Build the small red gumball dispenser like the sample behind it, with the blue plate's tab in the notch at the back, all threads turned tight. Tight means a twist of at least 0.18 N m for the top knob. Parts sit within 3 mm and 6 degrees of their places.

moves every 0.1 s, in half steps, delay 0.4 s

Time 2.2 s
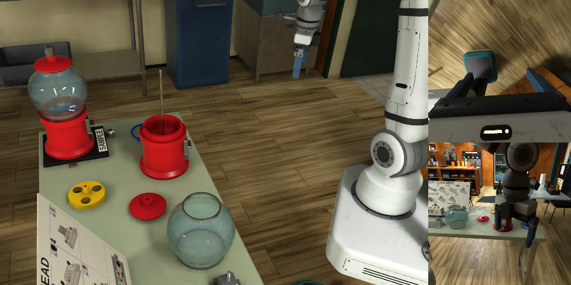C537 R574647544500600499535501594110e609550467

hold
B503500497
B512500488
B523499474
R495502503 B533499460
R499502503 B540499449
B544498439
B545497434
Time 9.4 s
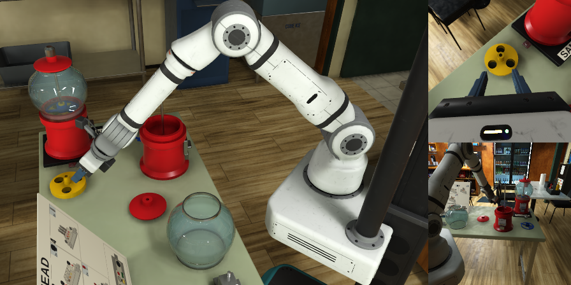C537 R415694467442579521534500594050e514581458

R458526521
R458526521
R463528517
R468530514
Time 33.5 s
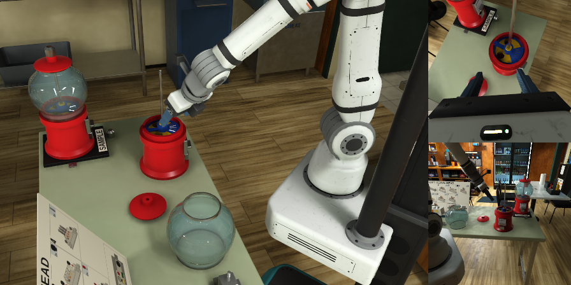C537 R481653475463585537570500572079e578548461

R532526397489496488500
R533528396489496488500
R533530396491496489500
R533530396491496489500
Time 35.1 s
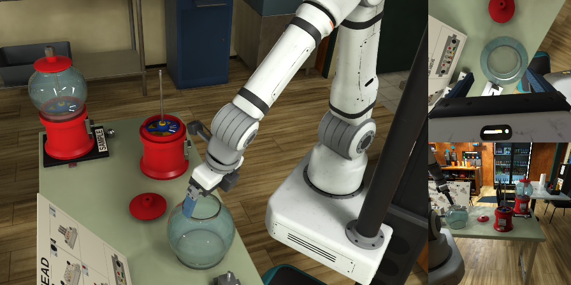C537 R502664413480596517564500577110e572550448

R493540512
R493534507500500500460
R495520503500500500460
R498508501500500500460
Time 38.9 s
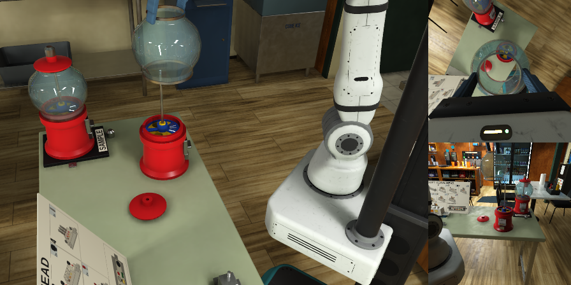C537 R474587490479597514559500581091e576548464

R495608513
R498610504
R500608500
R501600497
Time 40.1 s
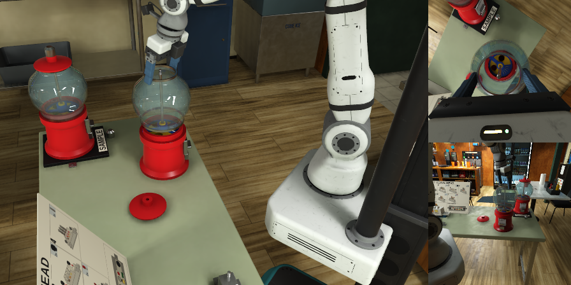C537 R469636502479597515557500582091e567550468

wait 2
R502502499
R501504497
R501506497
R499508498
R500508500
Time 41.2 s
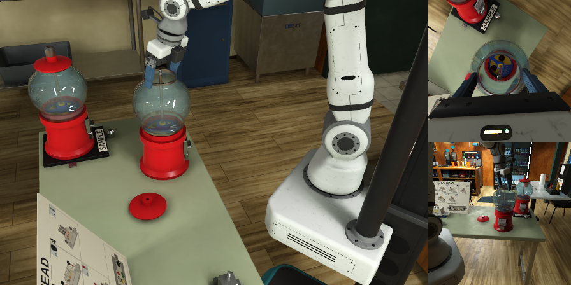C537 R469638502479597515557500582091e566550469

R500508500
R501510502
R501510502
R500508500
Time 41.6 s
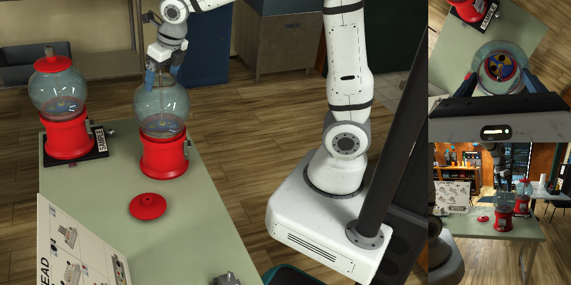C537 R469640501479597515558500582091e565550469

R502508499
hold
hold
hold
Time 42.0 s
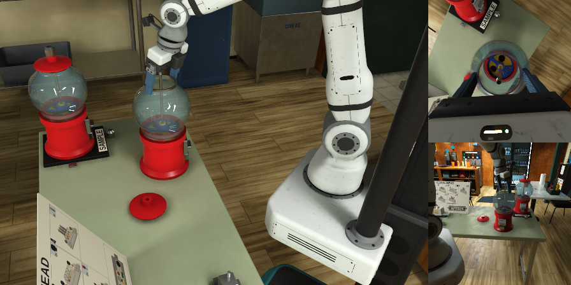C537 R469643502479597515558500582091e564550469

R500500500500500500519
hold
hold
hold
hold
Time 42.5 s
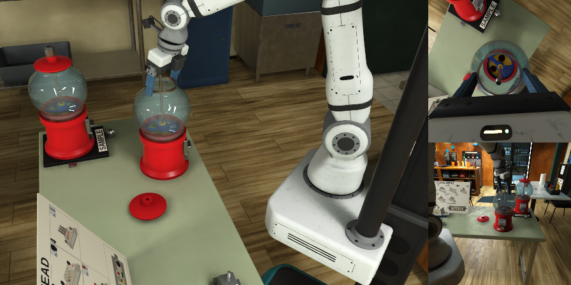C537 R470643502479597515558500582091e565550469

R500498500
hold
hold
hold
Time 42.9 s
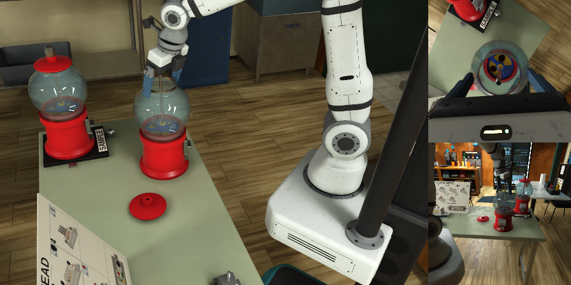C537 R470643502479597515558500582110e564550469

R506472494500500500460
R514448481500500500460
R530454448500498500460
R542482419500496500460
R539512404500496500464
R528534406500496500500
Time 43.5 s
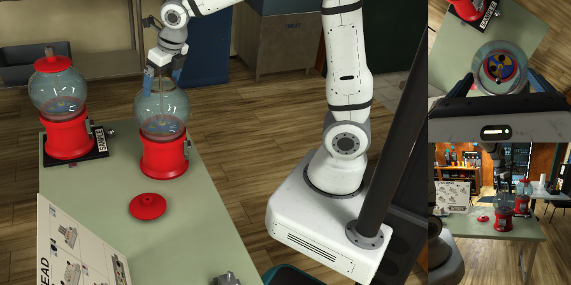C537 R470640501479597514558500582110e568550468

R506560419500496500500
R486580432500496500500
R475592442499496498500
R474594447497496499500
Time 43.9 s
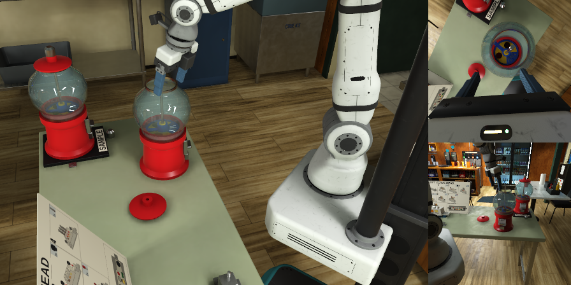C537 R478637484478596515556500583074e577548463

R475594449498496501500
R474594447498496501500
R471594447500496500500
R473594449500494500500
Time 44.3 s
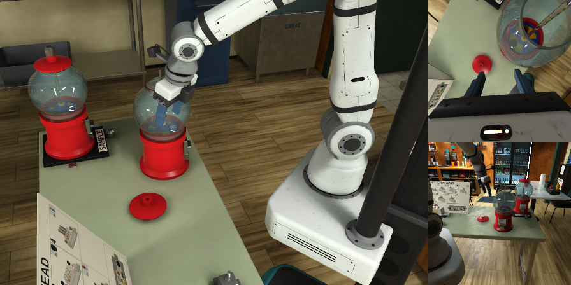C537 R475655470478597514553499585060e566550461

R474592450
R475588452498496501500
R480572460
R487550470498498501500
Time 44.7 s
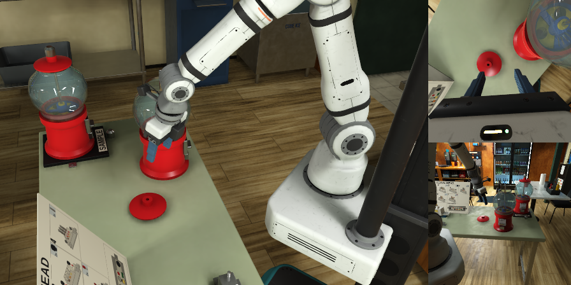C537 R470675459478597514551499586060e548556457

R494524484
R497508495500498500500
hold
R501498502
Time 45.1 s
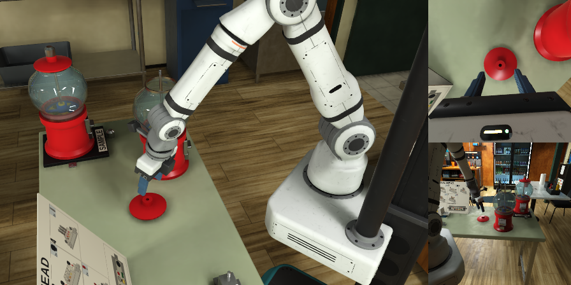C537 R465692450478597513549500587060e535564452

R502500503500500500485
R501514512
R501530519
R499540520
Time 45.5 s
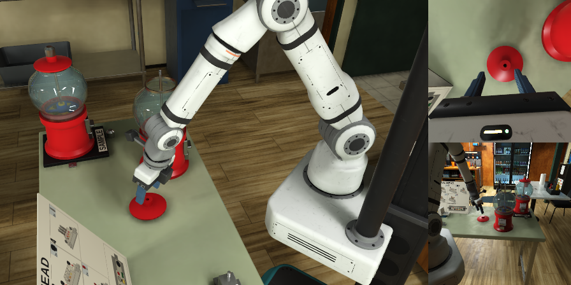C537 R464694448477597513548500588060e534564451

R497542517
R492540510
R492532506500500500460
R497520502500500500460
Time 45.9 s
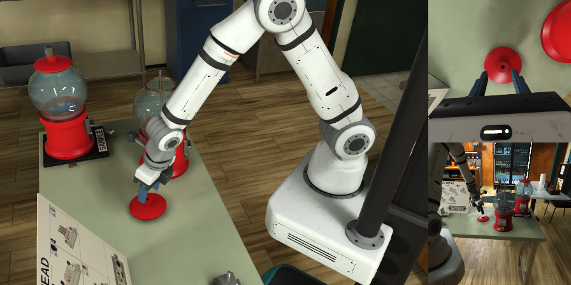C537 R464698451477597512548500588045e531567452

R498506501500500500463
hold
hold
R500470500
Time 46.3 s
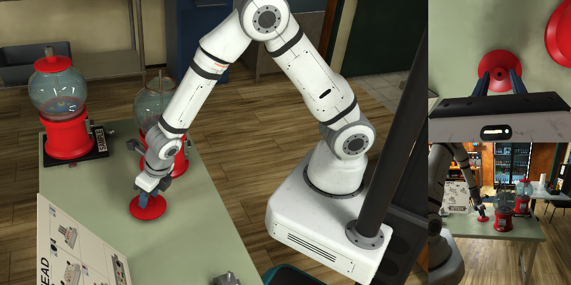C537 R463706453478597512548500588032e526571453

R501438502500496500500
R502408506501486502500
R502394511501478502500
R501390512500476500500
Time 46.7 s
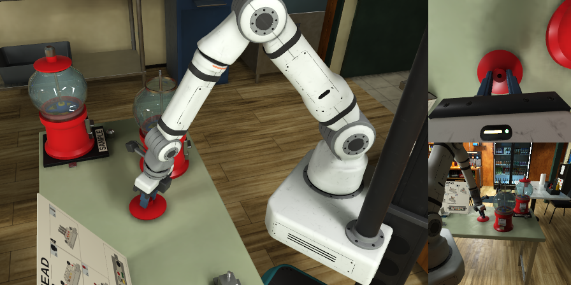C537 R463706453478597513548500588027e527570453

R502390511500476500500
R502390511500474500500
R502390513500474500500
R502392513500474500500
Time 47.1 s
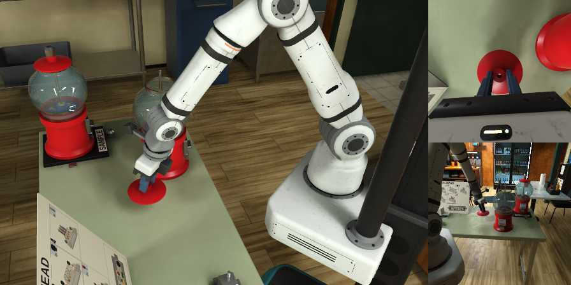C537 R463686455476596510538500593027e541560456

R501392512502474499500
R503392515502474499500
R503394522500474500500
R506398534500474500500
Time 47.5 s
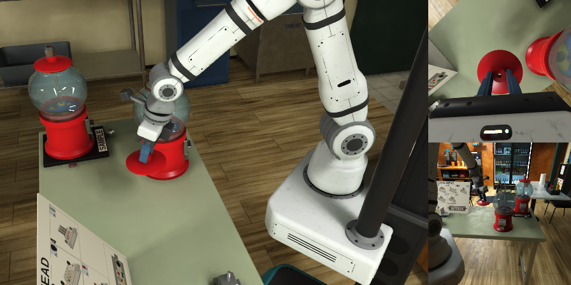C537 R463663457474597505520500598027e556553460

R507404546500474500500
R509412559501474502500
R511420570503474501500
R513438583502474499500
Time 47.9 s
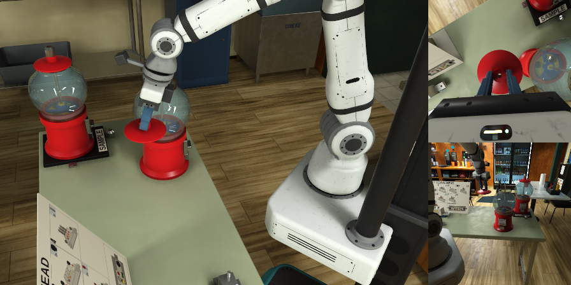C537 R464640461474597500500500600027e567550462

R512460593502472499500
R514484599500474500500
R514500596500476500500
R511506577502482499500
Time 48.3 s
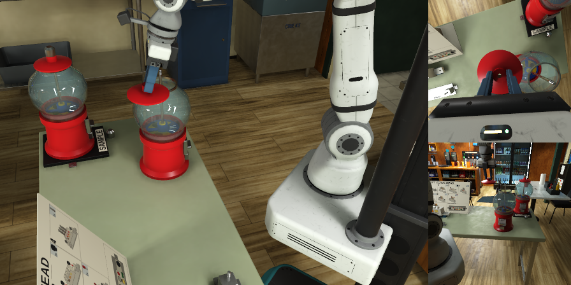C537 R466622474474597495481500598027e572549465

R508506555503488501500
R506502534501492502500
R505500521500494500500
R502500511
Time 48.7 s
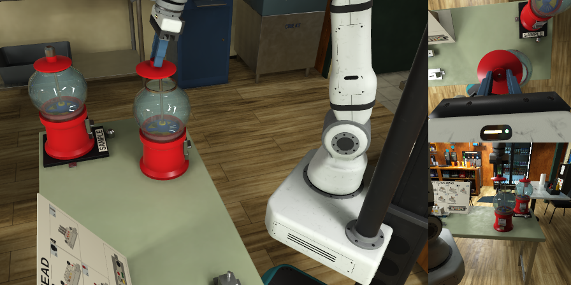C537 R469619494476597490463501593027e569549470

hold
hold
hold
hold
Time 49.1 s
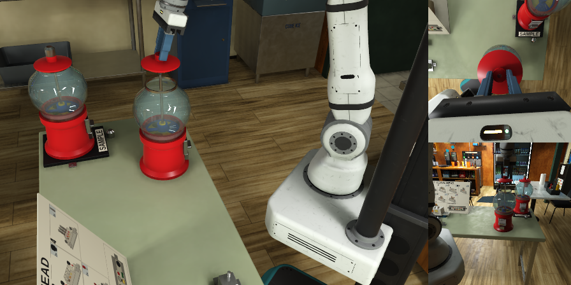C537 R470620501476597489458500591027e568550471

R498502501
R498506501
R498508501
R500510500
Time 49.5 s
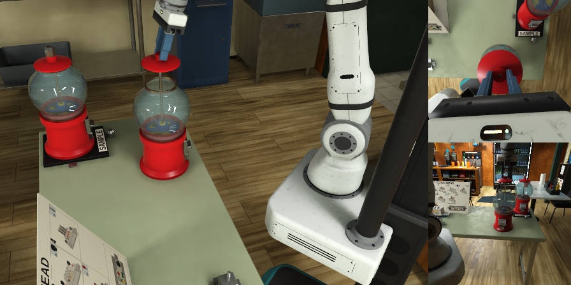C537 R470620501477597489458500591027e568550471

R500510500
R500510500
R500510500
R502508499
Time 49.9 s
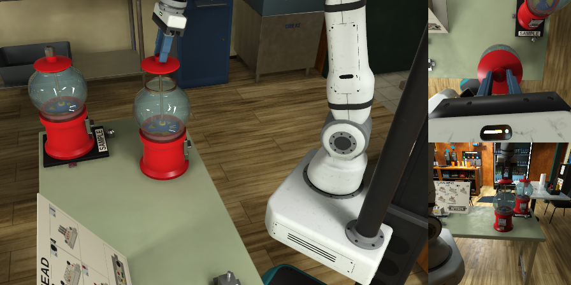C537 R470622501477597489458500591027e568550471

R502504499
hold
hold
R501522502
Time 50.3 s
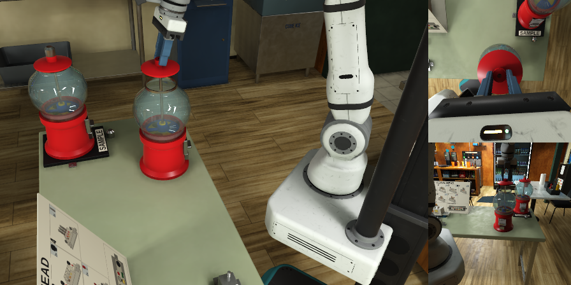C537 R470625501477597489458500591027e567550472

R501544502
R500546500
R500534500
R500524500
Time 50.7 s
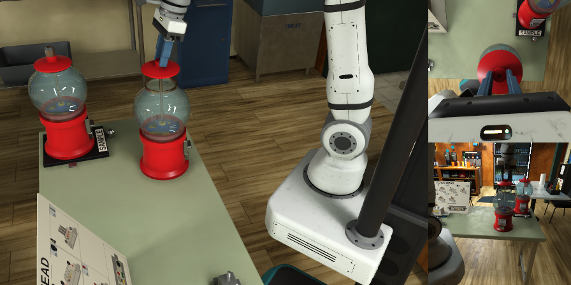C537 R470626501476597489458500591027e567550472

R502520499
hold
R503502501
hold
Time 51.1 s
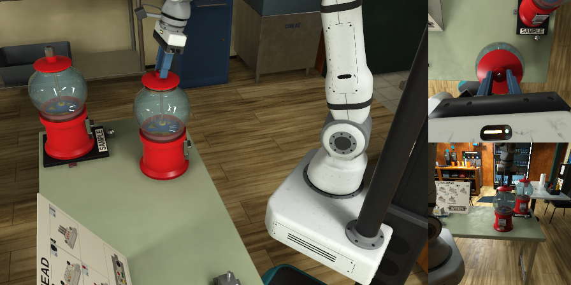C537 R470635501477597489458500591027e565551473

hold
R500502500500500500519
R500500500
hold
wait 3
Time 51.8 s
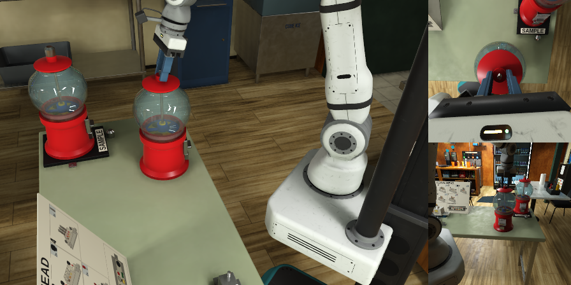C537 R470636501476596489458500591027e565551473

hold
hold
R503468505500500500514
R501438516
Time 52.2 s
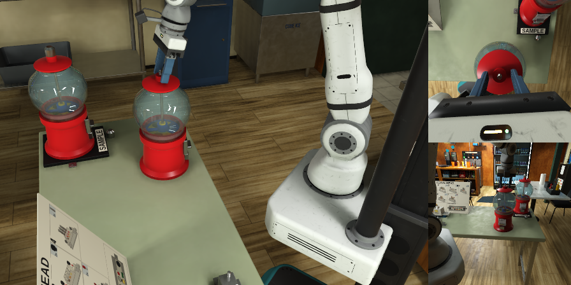C537 R469636501476597489458500591046e565551473

R478430539499500503500
R450442562499498506500
R432454577497498507500
R428466580496498508500
R430500571496498508500
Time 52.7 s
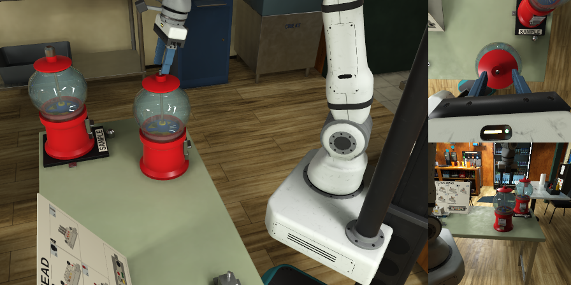C537 R468625505475596489458500591059e565551473

R433542565497498509500
R445580547497498509500
R459598532497500509500
R467606522497500509500
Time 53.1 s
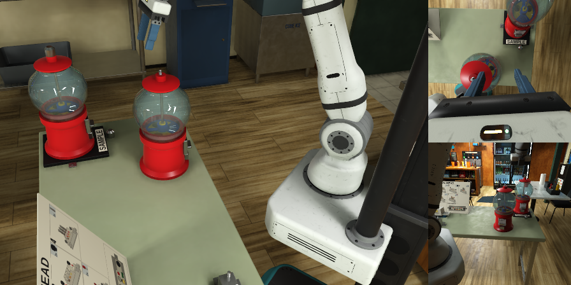C537 R454619521471595486456500590060e551557484

R467608520497498507500
R467608520497498507500
R467608520497500507500
R470606520497500507500
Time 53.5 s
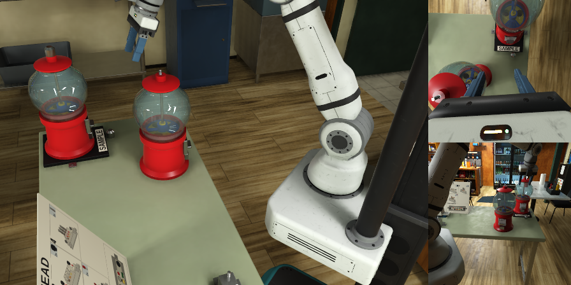C537 R444638529465592482455500590060e541565492

R468606521497498507500
R468606521497498509500
R468608521
R469606518497500507500
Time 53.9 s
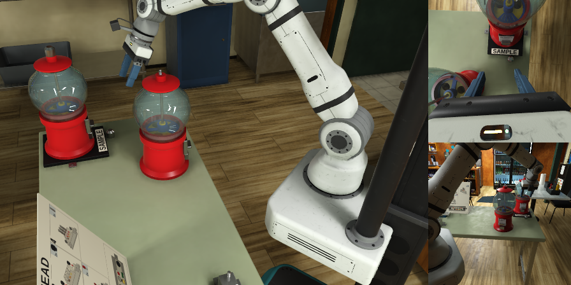C537 R437662533462590480454500589060e532574499

R469602518497500507500
R475582517497500507500
R483558511
R492528506499500503500
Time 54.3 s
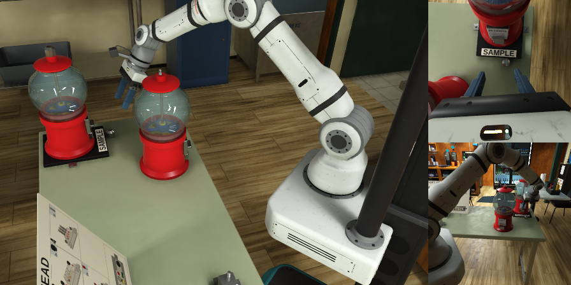C537 R430685538457588477453500589060e522588506

R498508501
hold
hold
R500500500
